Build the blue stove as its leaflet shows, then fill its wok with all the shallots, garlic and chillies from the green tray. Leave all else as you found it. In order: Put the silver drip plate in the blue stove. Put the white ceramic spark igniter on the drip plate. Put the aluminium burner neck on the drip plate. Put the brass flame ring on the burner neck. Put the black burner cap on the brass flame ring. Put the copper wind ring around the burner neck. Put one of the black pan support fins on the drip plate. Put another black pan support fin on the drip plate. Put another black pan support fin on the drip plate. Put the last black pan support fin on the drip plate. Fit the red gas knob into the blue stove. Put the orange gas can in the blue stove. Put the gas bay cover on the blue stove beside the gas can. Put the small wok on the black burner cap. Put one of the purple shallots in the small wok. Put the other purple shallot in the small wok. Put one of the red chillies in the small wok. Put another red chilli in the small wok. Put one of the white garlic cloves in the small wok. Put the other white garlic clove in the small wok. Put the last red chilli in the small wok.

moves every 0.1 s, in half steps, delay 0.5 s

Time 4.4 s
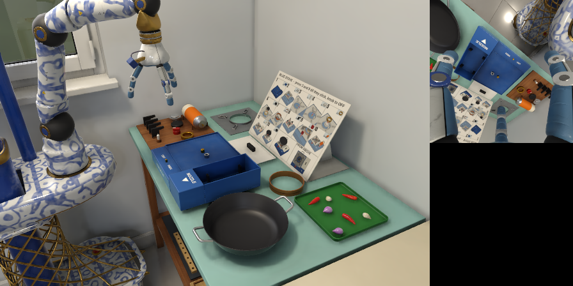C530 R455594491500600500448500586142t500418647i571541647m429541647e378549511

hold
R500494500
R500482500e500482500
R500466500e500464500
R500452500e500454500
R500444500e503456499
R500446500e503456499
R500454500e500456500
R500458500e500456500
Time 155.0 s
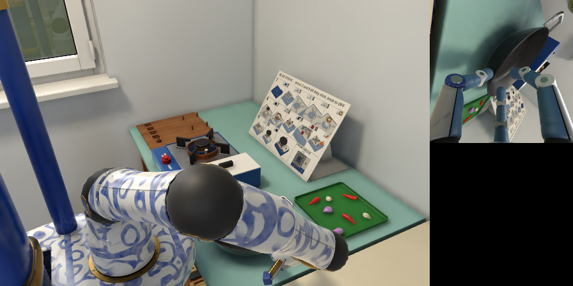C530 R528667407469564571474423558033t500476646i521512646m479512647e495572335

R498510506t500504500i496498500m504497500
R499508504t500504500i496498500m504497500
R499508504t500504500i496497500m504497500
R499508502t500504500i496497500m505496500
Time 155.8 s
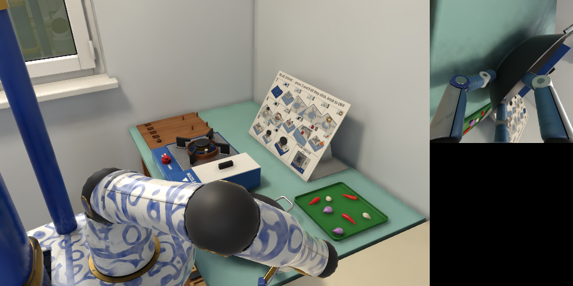C530 R525677412468563570474423558023t500482646i517511647m484511647e499579335

Ri495495499m504495499
Ri496495500m504495500
Ri495495500m504495500
Ri495495499m505495499
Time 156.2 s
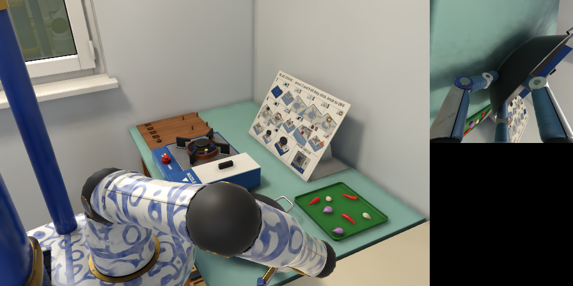C530 R525678413468564570474423558015t500486647i513510647m488510647e500579335

Rt500510496i487490491m512490491
Rt500521489i476484479m524484479
Rt500528482i468481468m532480468
Ri470484471m530483472
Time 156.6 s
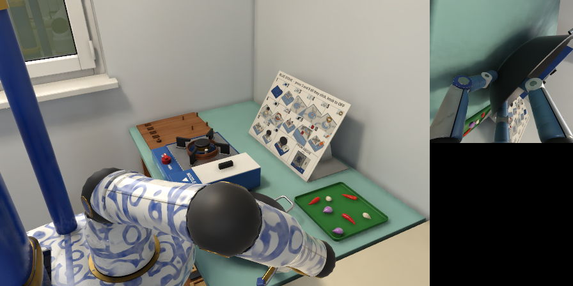C530 R525678413469564570474423558010t500484647i508507647m492508647e500579335

R500494500i470484472
R500472500
R500444500
R498416499
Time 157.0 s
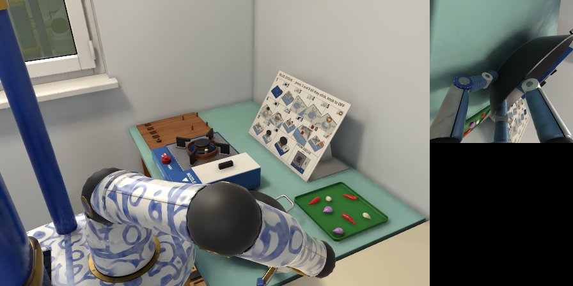C530 R525678413469564570474423559001t500485646i505502646m495502645e500579335

R500396500
R493394514504500501500
R486404535
R476430564
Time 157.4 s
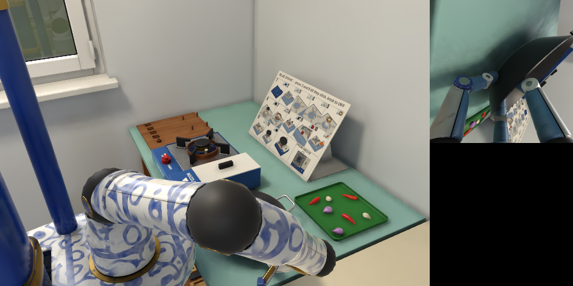C530 R525675413469565570474424559000t500486646i505501645m495501644e498575336

R469450584
R465464596
R464468598t500526484
R463474600
